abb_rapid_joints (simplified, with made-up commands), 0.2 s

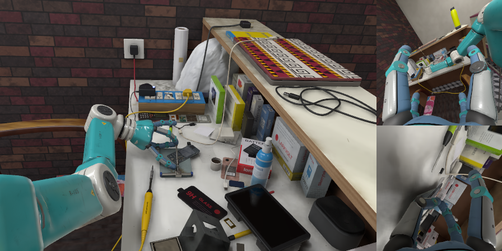R joints 48 21 -6 49 -43 -92 110, 585 -536 41, 6 -92 -39, -34 -38 86, 0, tips 0 -5 121, 75 0 122, 0 5 122, -80 0 119. L joints 37 45 -15 137 -82 46 -85, 334 64 327, 8 -99 -7, -95 -10 30, 126, tips 0 73 123, 73 0 123, 0 -73 123, -73 0 123. Torso joints 363. Camera -131 -443 528, 85 -16 -51, -14 -99 7
T_ROB_R: MoveAbsJ [47.7,20.7,-6.4,49.3,-43.0,-91.6,109.6], v10, fine, tool0;
T_ROB_R: g_MoveTo 0.0;
T_ROB_R: Set_thumb [0.0,-5.0,120.8];
T_ROB_R: Set_index [75.0,0.0,122.3];
T_ROB_R: Set_middle [0.0,5.3,122.5];
T_ROB_R: Set_ring [-79.6,0.0,119.1];
T_ROB_L: MoveAbsJ [37.2,45.4,-14.7,136.7,-81.9,46.0,-85.5], v10, fine, tool0;
T_ROB_L: g_MoveTo 126.1;
T_ROB_L: Set_thumb [0.0,72.7,123.1];
T_ROB_L: Set_index [72.8,0.0,123.1];
T_ROB_L: Set_middle [0.0,-72.8,123.1];
T_ROB_L: Set_ring [-72.8,0.0,123.1];
Set_torso [362.7];

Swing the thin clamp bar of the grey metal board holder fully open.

T_ROB_R: MoveAbsJ [46.6,20.0,-6.5,47.0,-44.0,-87.1,119.9], v80, fine, tool0;
T_ROB_R: Set_thumb [0.0,17.2,102.3];
T_ROB_R: Set_index [74.9,0.0,122.4];
T_ROB_R: Set_middle [0.0,-28.1,88.4];
T_ROB_R: Set_ring [-76.9,0.0,120.9];
T_ROB_L: MoveAbsJ [38.0,45.1,-15.3,136.0,-82.3,46.1,-85.2], v20, fine, tool0;
Set_torso [361.7];
